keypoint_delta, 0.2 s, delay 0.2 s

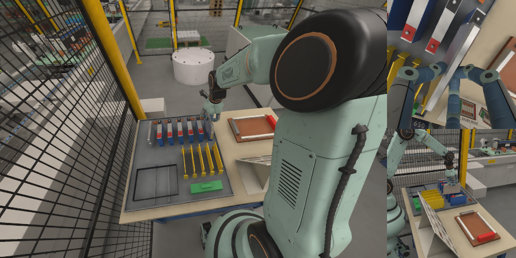R 90 501 488, -3 98 18, 99 1 14, 7, tips 0 -16 146, 5 8 142, -5 8 142. Base. Camera 705, 0 77 64, 100 0 0

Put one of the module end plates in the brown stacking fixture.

R622506535488500494516500498t499530480i475482476m522482478 B500500500
